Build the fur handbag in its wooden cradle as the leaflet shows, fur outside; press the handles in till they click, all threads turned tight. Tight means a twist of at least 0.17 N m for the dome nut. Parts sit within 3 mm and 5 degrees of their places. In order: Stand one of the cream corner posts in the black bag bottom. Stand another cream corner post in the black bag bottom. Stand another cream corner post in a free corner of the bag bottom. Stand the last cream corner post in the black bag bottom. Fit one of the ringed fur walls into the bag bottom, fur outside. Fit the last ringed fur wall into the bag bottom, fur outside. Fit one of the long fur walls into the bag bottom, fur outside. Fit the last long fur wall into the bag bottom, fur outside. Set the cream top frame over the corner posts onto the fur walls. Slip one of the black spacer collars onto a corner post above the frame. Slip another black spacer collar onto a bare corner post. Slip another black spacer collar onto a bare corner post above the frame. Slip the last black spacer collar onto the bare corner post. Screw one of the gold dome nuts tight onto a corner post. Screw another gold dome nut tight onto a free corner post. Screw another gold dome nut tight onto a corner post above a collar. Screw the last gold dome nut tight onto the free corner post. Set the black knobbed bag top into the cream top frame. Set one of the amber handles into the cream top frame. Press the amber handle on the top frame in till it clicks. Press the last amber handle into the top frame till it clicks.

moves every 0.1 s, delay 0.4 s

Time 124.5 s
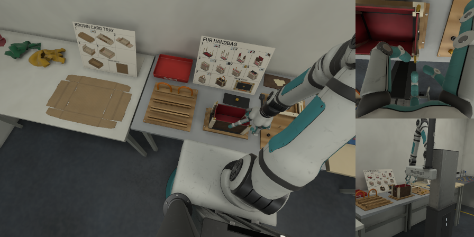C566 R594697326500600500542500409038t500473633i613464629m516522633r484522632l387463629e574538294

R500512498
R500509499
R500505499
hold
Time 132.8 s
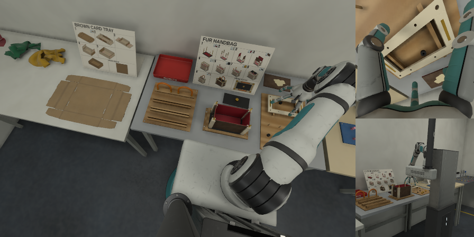C566 R670718370500600500523500597156t500414647i613464629m550570647r450570647l390465632e611593314

R499505499
hold
hold
Rt500504500m498497500r502497500
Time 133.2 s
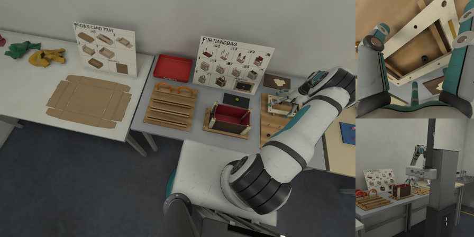C566 R669727370500600500523500597156t500414647i613464629m550570647r450570647l390465632e612600314

Rt500508500m496494500r504494500
Rt500510500m495492500r505492500
Rt500510500m494492500r506492500
Rt500507500m494492500r506492500
Rt500493500m501501500r503495500
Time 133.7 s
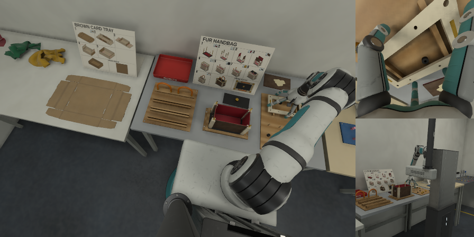C566 R669728370500600500523500597152t500416647i613464629m549568647r451568647l390465632e612601315

Rt500500501i499500501m499497501r501498501l498499498
Rt500508502i495501504m497494501r502495501l501500500
Rt500514502i494502505m492489501r506491501l504501503
Ri494502505l506502505
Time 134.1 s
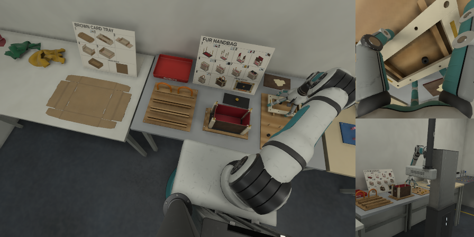C566 R669728370500600500523500597134t500424647i613464629m544561647r457560647l390465632e612601315

Rt500515500i494502505m492488500r508488500l504501503
Rt500516500i494502505l503501502
Ri494502505r507488500l503501502
Ri494502504l503501502
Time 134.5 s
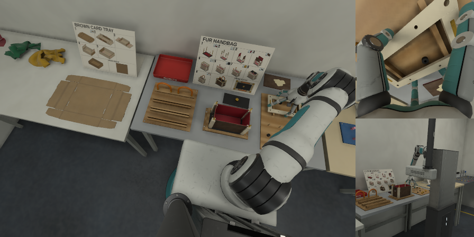C566 R670727370500600500523500597132t500423648i608465633m542559647r458558647l395466636e612601315

hold
R499496499
R499491499i494502504m494488501l503501502
R500481499
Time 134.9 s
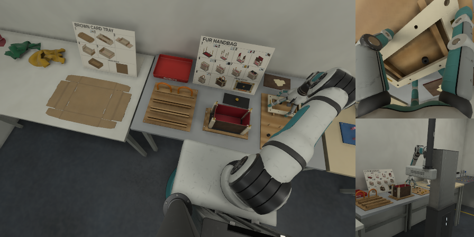C566 R670727370500600500523500597130t500423647i605466636m542558647r459558647l397467638e612601315

R499471499
R493461497r506487500
R483454495
R471454492
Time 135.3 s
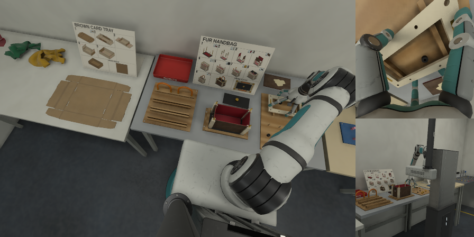C567 R669725370500600500523500597130t500424647i604466637m542559647r459558647l398467638e612600314

R460459489
R453466487
R449471486m494487500r505487500
R446476485
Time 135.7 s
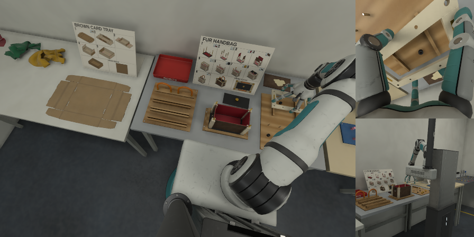C566 R665708369500600501523499597130t500424647i604466637m542559647r459558647l398467639e608585312

R444480484
R444484483
R444487484
R443489484
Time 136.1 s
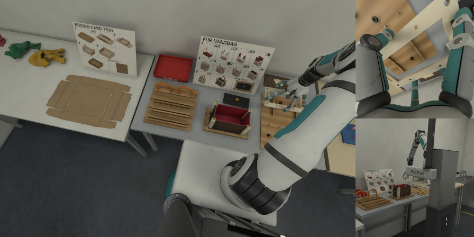C566 R644694364501600501523499597130t500423647i604466637m542558647r459558647l398467639e597563308

R443491484
R443494483m495487501r504486501
R443496483500501501500
R444498484
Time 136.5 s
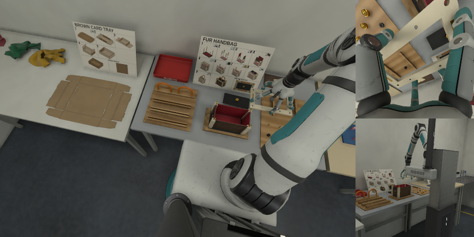C566 R620688357501600501523499597130t500423647i604466637m542558647r459558647l398467639e584549303

R446502484
R453506486
R463509489
R477511493
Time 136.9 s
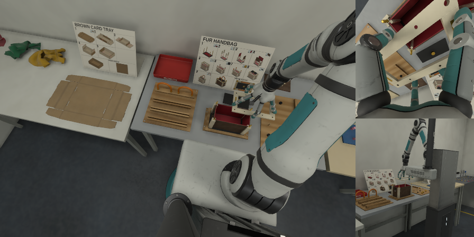C566 R595686351501600501524499597130t500423647i604466637m542558647r458558647l398467639e571540299

R490512496
R497509497
hold
hold
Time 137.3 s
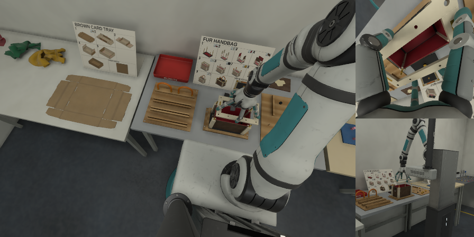C566 R576689346501600501524499597130t500423647i604466637m542558647r458558647l398467639e563537298

hold
hold
hold
R502500499
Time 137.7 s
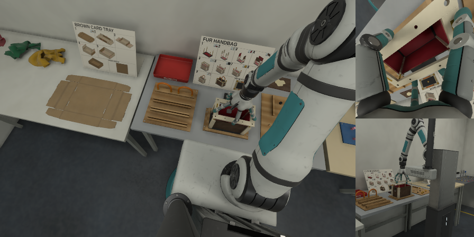C566 R574693345500600500524500597130t500423647i604466637m542558647r458558647l398467639e562539301

hold
hold
hold
R501501499499500499500
R501504499m496486501r504486500
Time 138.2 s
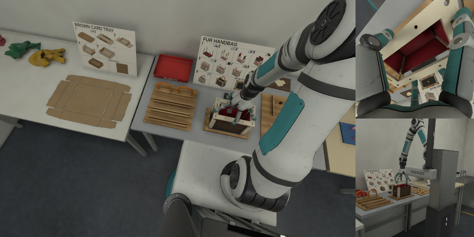C566 R575693346500600500524500597130t500423647i604466637m542558647r458558647l398467639e562539301

R501506499
R501506499500500499500
R501505499
R501504499
hold
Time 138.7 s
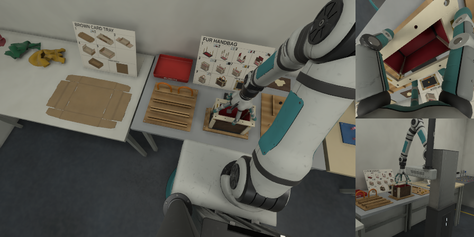C566 R575694346501600499524500597130t500423647i604466637m542558647r458558647l398467639e562540302

hold
hold
R500502499
R500505499
